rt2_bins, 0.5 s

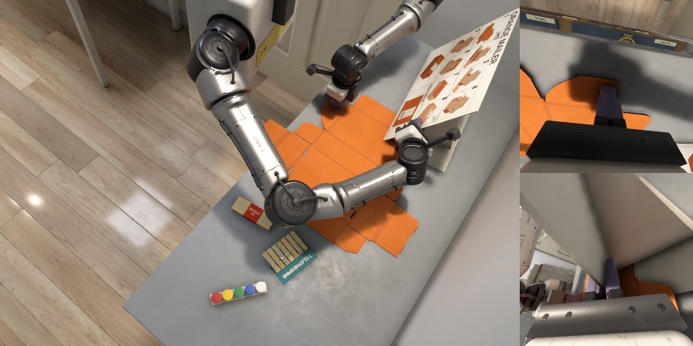R 539 -3 960, -13 95 -29, 84 -5 -54, 5. L 313 21 875, 4 -1 -100, 19 98 0, 0. Base. Camera 428 -807 1893, -18 44 -88, 88 47 6

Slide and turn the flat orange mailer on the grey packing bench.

0 125 128 119 127 111 129 254 128 128 128 128 128 128 254 128 128 128
